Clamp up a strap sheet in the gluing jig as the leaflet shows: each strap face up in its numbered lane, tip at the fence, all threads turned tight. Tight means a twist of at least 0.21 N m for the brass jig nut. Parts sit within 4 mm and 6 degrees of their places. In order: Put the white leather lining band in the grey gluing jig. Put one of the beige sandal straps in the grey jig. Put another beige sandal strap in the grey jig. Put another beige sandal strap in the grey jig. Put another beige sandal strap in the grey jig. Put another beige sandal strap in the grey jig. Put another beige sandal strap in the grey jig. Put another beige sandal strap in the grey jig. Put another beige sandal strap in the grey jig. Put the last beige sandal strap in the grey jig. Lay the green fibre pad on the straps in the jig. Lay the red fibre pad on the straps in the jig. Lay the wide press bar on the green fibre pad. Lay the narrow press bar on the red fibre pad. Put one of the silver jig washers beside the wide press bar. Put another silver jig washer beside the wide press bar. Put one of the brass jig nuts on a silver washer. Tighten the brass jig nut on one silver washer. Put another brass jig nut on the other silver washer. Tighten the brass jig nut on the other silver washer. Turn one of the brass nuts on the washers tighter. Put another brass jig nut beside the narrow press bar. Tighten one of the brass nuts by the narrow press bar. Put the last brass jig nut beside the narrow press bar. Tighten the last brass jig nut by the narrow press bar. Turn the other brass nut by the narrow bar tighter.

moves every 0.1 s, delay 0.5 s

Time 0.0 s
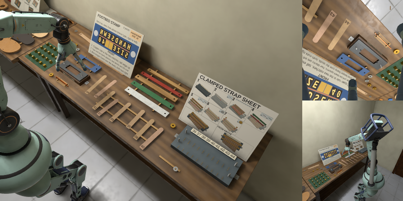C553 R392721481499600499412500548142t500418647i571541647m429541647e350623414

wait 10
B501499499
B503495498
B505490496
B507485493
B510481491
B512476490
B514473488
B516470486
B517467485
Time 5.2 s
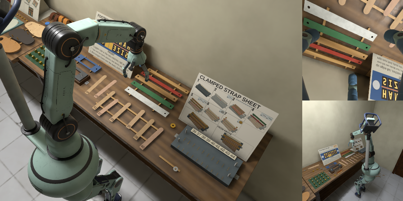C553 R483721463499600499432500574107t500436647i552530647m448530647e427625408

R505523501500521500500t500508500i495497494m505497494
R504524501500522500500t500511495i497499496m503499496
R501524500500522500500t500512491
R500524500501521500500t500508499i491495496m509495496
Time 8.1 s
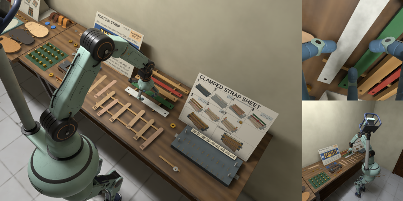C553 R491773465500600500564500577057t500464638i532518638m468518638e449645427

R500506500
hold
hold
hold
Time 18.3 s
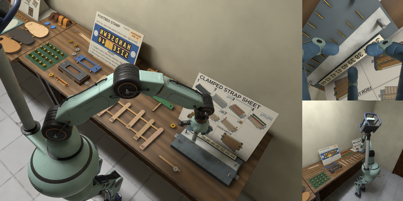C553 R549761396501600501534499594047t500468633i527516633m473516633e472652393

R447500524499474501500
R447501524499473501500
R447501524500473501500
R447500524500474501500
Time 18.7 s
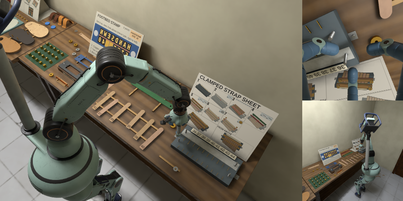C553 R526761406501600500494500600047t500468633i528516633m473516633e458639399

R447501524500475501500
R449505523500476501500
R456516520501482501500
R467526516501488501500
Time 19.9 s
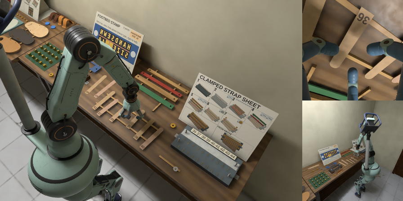C553 R473773430500600500420500561047t500468633i528516633m473516633e440632411

R500513499
R500517499500499500500
R501517500
R501513500
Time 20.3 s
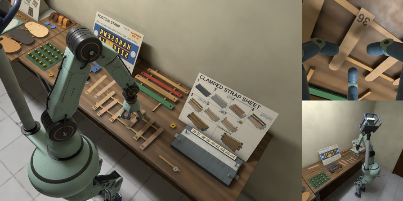C553 R473774430500600500420500560047t500468633i528516633m473516633e440632411

R500508500
R499504500
hold
R500500500
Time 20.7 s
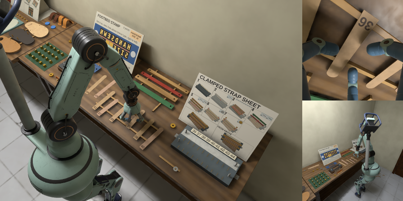C553 R473780430500600500420500560047t500468633i528516633m473516633e445636415

hold
Rt500505500i495497500m505497500
Rt500511500i490494500m510494500
hold
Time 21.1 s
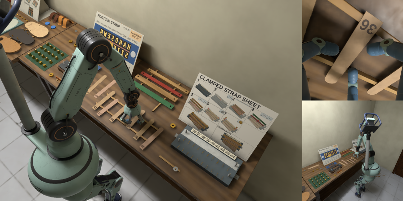C553 R473782430500600500420500560047t500468633i528516633m473516633e447638416

Rt500505500i496497500m504497500
Rt500500499i499499499m501499499
Rt500502498i497497497m503497497
Rt500502498
Rt500503499i497497498m504497498
hold
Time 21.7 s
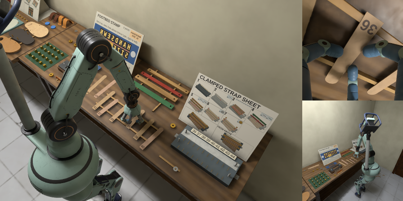C553 R473782430500600500420500560032t500476634i520513633m480512634e447637416

hold
R500496500
R500492500
R500490499
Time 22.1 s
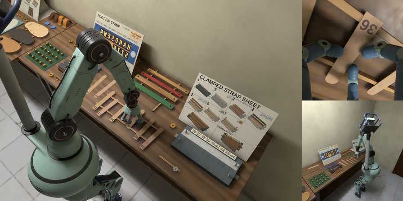C553 R473782430500600500420500560031t500475633i520512632m480512632e447638416

R500488500
R500485500
R501481500
R505471497
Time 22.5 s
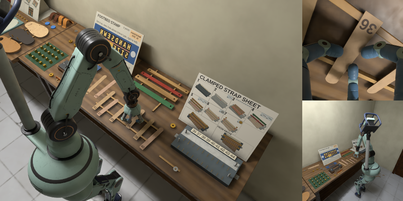C553 R473781430500600500420500560030t500475633i519512632m481512632e446636415

R511462493
R526469483500501500500
R541482474
R549493469500501501500
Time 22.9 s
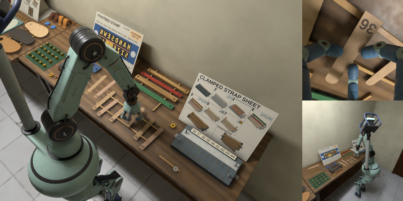C553 R473774430500600500420500560030t500475633i519511632m482512632e441632411

R550498468500501501500
R549500469499501500500
R549500469499502500500
R550501469
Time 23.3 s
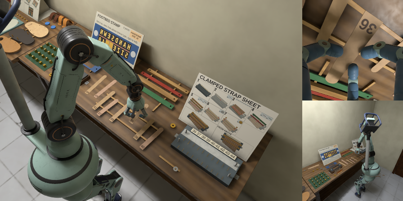C553 R484761423500600501420500561029t500475633i519511632m482511632e437628404

R550501469500501499500
R549501469500501499500
R549501469
R546505471
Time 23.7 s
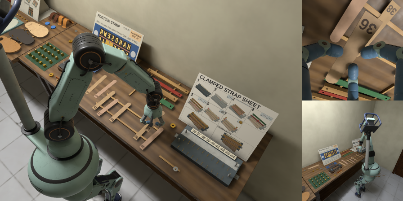C553 R506761409498600501422498562029t500475633i519511632m482511632e449633400

R540511474500501499500
R525516484
R510518495
R502511500499500499500
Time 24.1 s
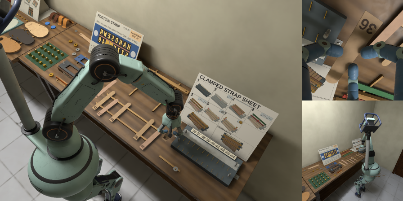C553 R528761396498600501423498563029t500475633i519511632m482511632e462642394

hold
R499501500
hold
R500500500
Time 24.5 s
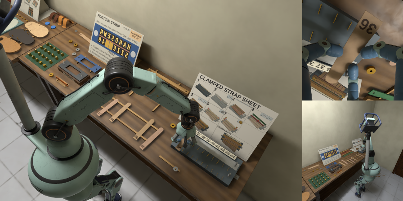C553 R539767388498600502423498564029t500475633i519511632m482511632e472650390

hold
hold
hold
hold
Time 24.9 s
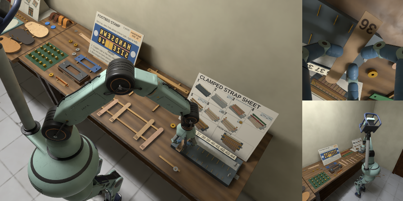C553 R539768388499600501423498564029t500475633i519511632m482511632e472651390

hold
R499507500
R498514499500501499500
R498518499
R499517499
R499513500
R500509501
R501504502
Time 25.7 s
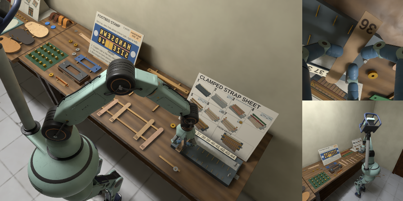C553 R539771388499600501423499564029t500475633i519511632m482511632e473652390

R502501503
R503501503
R502500503
hold
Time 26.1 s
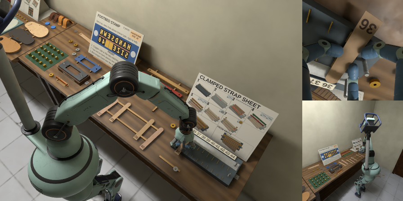C553 R538777388500600501424499564029t500475633i519511632m482511632e475655390

R501500501
hold
hold
hold
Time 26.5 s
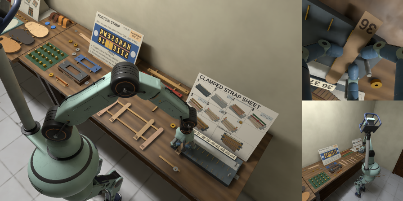C553 R539777389500600501424499565029t500475634i519511631m483511632e475655391

Rt500501498i501500500m498500500
Rt500497499i505503501m493502501
Rt500494499i508504501m490504501
Rt500493500i508504501m490505501
Rt500496500m492505501
R500501500m494504501
Rm498501500
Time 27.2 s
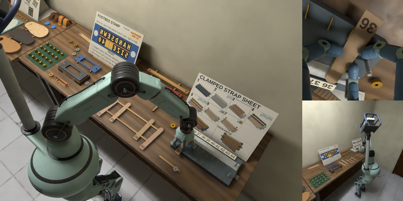C553 R539777389500600501424499565029t500475633i519511631m483511632e475655391

Rm501499500
hold
hold
R500492500
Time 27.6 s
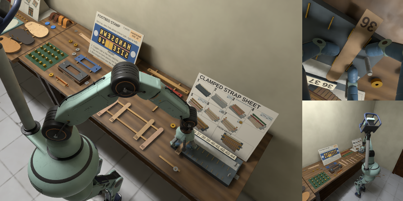C553 R539777390500600501424499564047t500468633i527515633m472516632e475655391

R500484500
R499474500
R494467502
R478470512500501500500
R461479523
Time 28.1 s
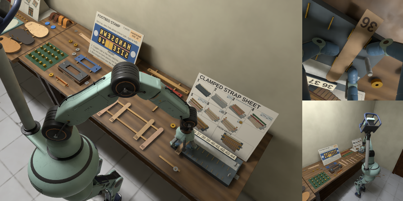C553 R540776390500600501424499564047t500469633i527516633m473516632e475655391

R452489528
R449496530
R449500530500501501500
R449501530
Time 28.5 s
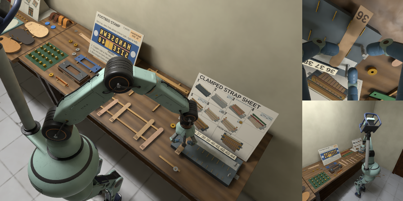C553 R535764392500600501424500565047t500469633i527516633m473516632e467646392

R449501530501501501500
R448500530
R448500530500501501500
R448500530500501501500
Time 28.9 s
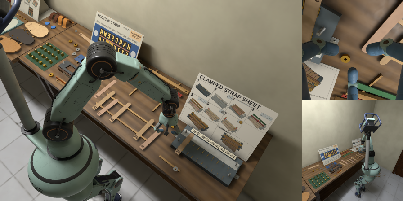C553 R514761404501600500424500566047t500469633i527516633m473516632e453635398

R448501530
R449501530501501501500
R449500530
R449500531500501501500
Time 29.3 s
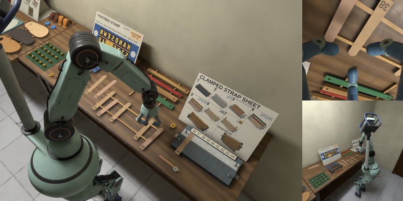C553 R491761417501600500425500567047t500469633i527516633m473516632e440629402

R448500531
R448500531501501501500
R448501531
R449505530
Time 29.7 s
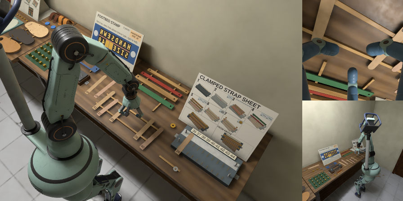C553 R468761430501600500426500568047t500469633i527516633m473516632e428625404

R457516526
R467526520500501502500
R482528512
R494523505501500501500
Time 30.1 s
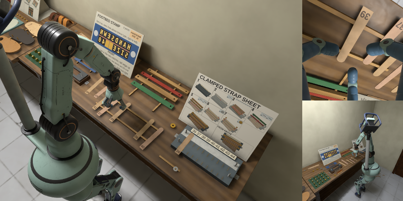C553 R446761443501600500427501569047t500469633i527516633m473516632e420623407

R499513501
hold
R500501500
hold
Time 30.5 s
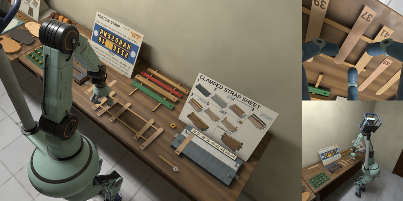C553 R431770452501600499428501569047t500469632i527516633m473516632e420628418

hold
hold
R501507499
R501513498
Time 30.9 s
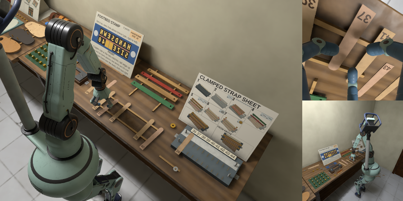C553 R431773452500600500428500569047t500469633i527516633m473516632e422629421

R501516498
R500517499
R500513499
R500508500
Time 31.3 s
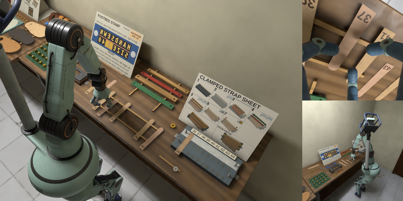C553 R431775452500600500428500569047t500469633i527516633m473516632e422630422

R500504500
hold
hold
Rt500511500i490494500m510494500
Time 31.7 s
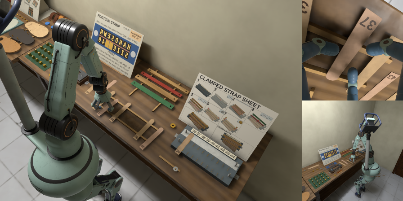C553 R431781451500600500428500569047t500469633i527516633m473516632e425635429

hold
Rt500506500i494497500m506497500
Rt500499500i499500499
Rt500501498i496498497m502498497
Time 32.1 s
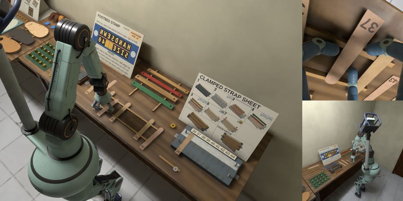C553 R431782451500600500428500569047t500469632i527516633m473516632e426635429

Rt500502498i495497497m503497497
Rt500502499m502498498
hold
Rm502497499
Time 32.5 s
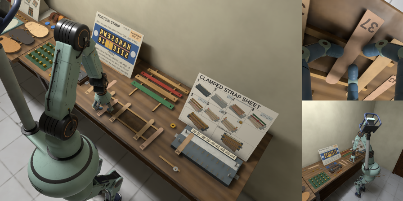C553 R431782451500600500427500569034t500476633i522513634m479513633e426635429

hold
hold
R501496500
R501491500
R500489500
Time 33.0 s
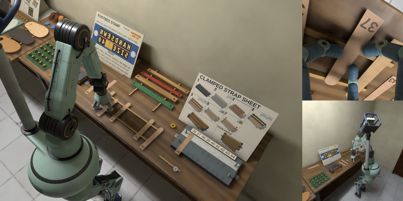C553 R431782451500600500428500569033t500475632i522512633m480512632e426635429

R499489500i498499499m502499499
R500485500
R501480500
R506470496
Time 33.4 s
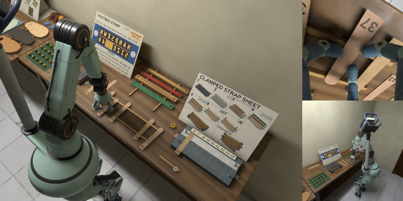C553 R431780451500600500428500569031t500475633i520512632m480512632e425634428

R513462492
R528470483
R543484474500499500500t500503499i498498499m503498499
R550494471
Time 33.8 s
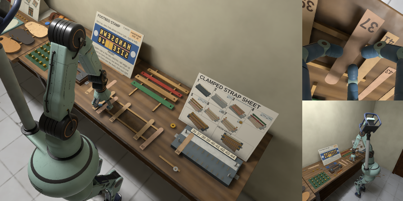C553 R431774451500600500428500569031t500475632i519512632m480512632e422629421

R552498470499499500500i497498499
R552500468
R551501468499499499500
R552501469
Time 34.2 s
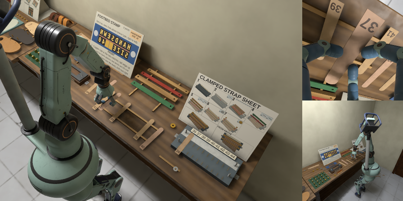C553 R443761444500600501427499569031t500475632i519512632m481512632e420623407

R552501469499499499500
R551501469
R551501468
R551501469499499499500
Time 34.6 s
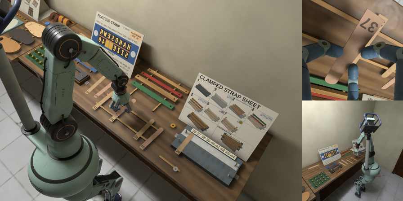C553 R465761431499600502426498567030t500475633i518512632m481512632e427624404

R552501469
R552502469499499499500
R551502468
R551501469499499500500
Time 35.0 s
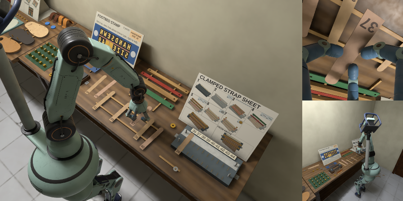C553 R487761418498600502426498567029t500475633i518512632m481512632e438628402

R551500469
R551501469
R550502470499499499500
R547506472
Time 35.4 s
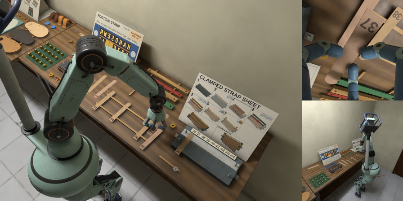C553 R510761405499600502424498566029t500475633i518512632m482512632e451634397

R542511475
R526516484
R509518494
R501512500i499498499
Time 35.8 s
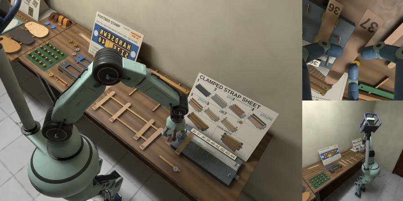C553 R532761391498600501424497564029t500475633i518512632m482512632e465644392

hold
hold
hold
R499507499
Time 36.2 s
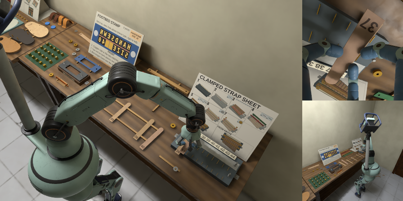C553 R544767384498600501423498564029t500475633i518512632m482512632e474653388

R499514498
R499518498501500500500
R499517498
R499513499
